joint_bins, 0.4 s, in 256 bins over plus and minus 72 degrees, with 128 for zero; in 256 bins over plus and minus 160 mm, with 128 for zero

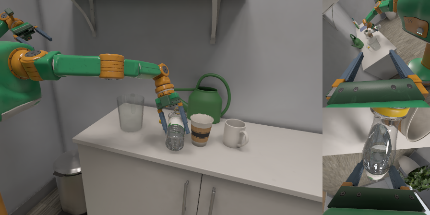R joints 109 80 -125 63 -112 89 -19, 227 -583 95, -35 -44 -83, 13 -90 42, 60. L joints 81 52 -40 80 -42 96 -74, 346 100 351, -13 -91 -40, -86 30 -40, 80. Torso joints 693. Camera -382 -715 442, 88 28 -38, 32 -95 3

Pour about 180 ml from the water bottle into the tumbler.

124 120 126 120 130 132 126 160 128 128 128 128 128 128 128 255 128
